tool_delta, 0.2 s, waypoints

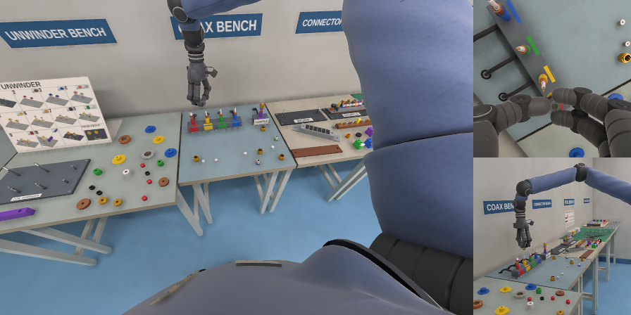R -165 409 678, -4 100 -8, -38 -9 -92, 0, tips 0 -13 158, 15 9 160, -15 9 160. Base. Camera 566, 0 77 64, 100 0 0

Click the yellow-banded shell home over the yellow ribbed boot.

R502493502500500500500t500504498i500497498m500498498 B499500500
